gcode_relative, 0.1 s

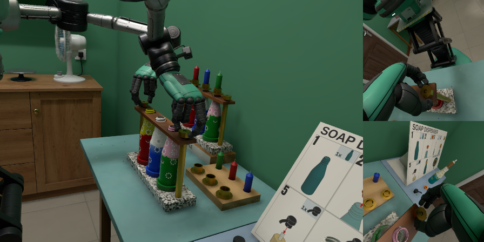R 497 -133 211, 1 -1 -100, 37 -93 2, 32, tips 14 22 125, 23 69 125, 6 70 125, -10 43 56, -22 42 52. L 488 139 211, 0 1 -100, 90 43 1, 32, tips 14 -22 125, 24 -69 125, 6 -69 126, -10 -42 57, -22 -41 52. Base. Camera 184 -679 435, 46 83 -31, 89 -45 9

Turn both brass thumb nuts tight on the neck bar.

T1 G91 G1 X-0.2 Y0.1 Z0.4 A0.0 B0.3 C11.4 S39.8
T1 M100 (index) 0.0 1.4 0.5
T1 M100 (middle) 0.0 1.2 0.0
T1 M100 (ring) 0.0 -1.1 2.6
T1 M100 (little) -0.1 -0.5 1.3
T2 G91 G1 X0.2 Y0.1 Z0.4 A0.0 B-0.1 C11.5 S39.9
T2 M100 (ring) 0.0 1.1 2.6
T2 M100 (little) -0.1 0.5 1.3
